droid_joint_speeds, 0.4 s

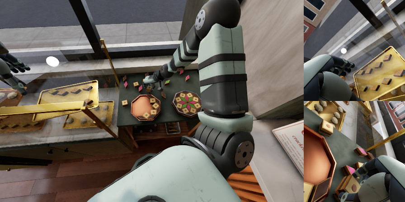R joints 133 19 -9 111 -25 2 -56, 500 -237 62, 1 -1 -100, 79 61 0, 18, tips 12 19 105, 12 62 105, 5 37 58, -8 35 51. L joints 163 30 54 105 66 -26 -19, 471 166 393, 0 0 -100, -100 0 0, 81, tips 13 10 103, 18 -89 104, 3 -89 105, -11 -90 102. Torso joints 836. Base. Head -30 58. Camera 114 -35 615, 46 -26 -85, -50 -87 0

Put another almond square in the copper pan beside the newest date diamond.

[0.04, -0.33, 0.29, 0.47, 0.47, 0.80, 0.84, 0.97, 0.000, 0.000, 0.000, 0.000, 0.000, 0.000, 0.000, 0.000, 0.000, 0.000, 0.000, 0.000, 0.00, 0.00, 0.00, 0.00, 0.00, 0.00, 0.00, 0.00, 0.000, 0.000, 0.000, 0.000, 0.000, 0.000, 0.000, 0.000, 0.000, 0.000, 0.000, 0.000, 0.000, 0.000, 0.000, 0.000, 0.00, 0.00]
